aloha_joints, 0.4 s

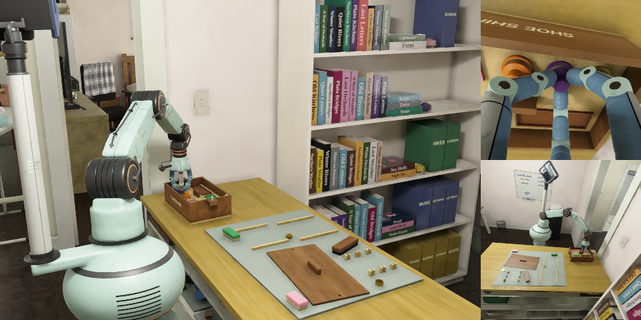R joints 35 56 63 5 52 -21, 537 -382 888, 7 -3 -100, 95 -29 7, 15, tips 0 -14 146, 14 8 147, -14 8 147. Torso joints 304. Base. Camera -1361 248 1586, 87 -41 -28, -43 -90 -1
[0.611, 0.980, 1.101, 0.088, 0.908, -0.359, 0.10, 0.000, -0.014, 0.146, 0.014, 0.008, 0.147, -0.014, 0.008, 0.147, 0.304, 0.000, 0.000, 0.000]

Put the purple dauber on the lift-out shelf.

[0.611, 0.980, 1.101, 0.088, 0.908, -0.359, 0.15, 0.000, -0.019, 0.147, 0.017, 0.010, 0.147, -0.016, 0.009, 0.147, 0.304, 0.000, 0.000, 0.000]
